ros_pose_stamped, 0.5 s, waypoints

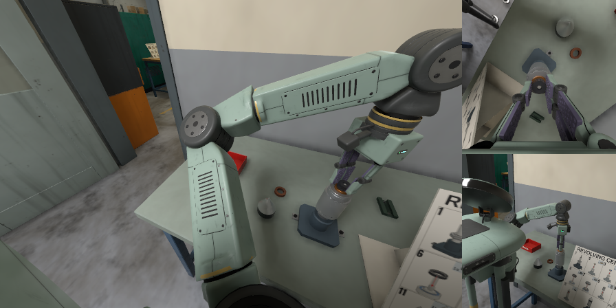R 568 -109 205, 0 0 -100, 77 63 0, 24. Base. Camera 234 36 481, 71 33 -62, 42 -91 0
pose: {position: {x: 0.5681, y: -0.1092, z: 0.2049}, orientation: {x: -0.429, y: -0.903, z: -0.001, w: 0.001}}
gripper: {position: 0.0240}
base: {forward: 0.0000, left: 0.0000, turn_left: 0.000}

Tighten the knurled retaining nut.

pose: {position: {x: 0.5684, y: -0.1093, z: 0.2052}, orientation: {x: 0.083, y: -0.997, z: 0.000, w: 0.001}}
gripper: {position: 0.0390}
